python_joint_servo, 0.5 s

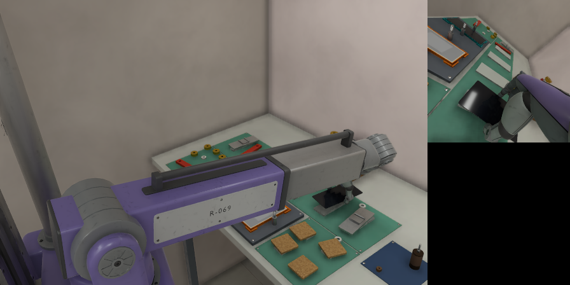R joints -11 82 214 37 -80 -91, 703 236 46, 0 0 -100, -9 100 0, 37, tips 15 6 122, 15 81 123, 7 35 83, -9 30 75, -18 32 67. Torso joints 703. Base. Camera 96 -514 766, 26 83 -50, 94 -34 -7
arm.servo_j([-0.183, 1.423, 0.214, 0.653, -1.391, -1.586])
arm.gripper.move(0.037)
arm.move_thumb(0.015, 0.006, 0.122)
arm.move_index(0.015, 0.081, 0.123)
arm.move_middle(0.007, 0.035, 0.083)
arm.move_ring(-0.009, 0.030, 0.075)
arm.move_little(-0.018, 0.032, 0.067)
torso.move(0.703)
base.move(0.000, 0.000, 0.000)

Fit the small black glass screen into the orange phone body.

arm.servo_j([-0.222, 1.484, 0.158, 0.652, -1.447, -1.555])
arm.gripper.move(0.034)
arm.move_thumb(0.015, 0.007, 0.122)
arm.move_index(0.015, 0.078, 0.123)
arm.move_little(-0.017, 0.032, 0.068)
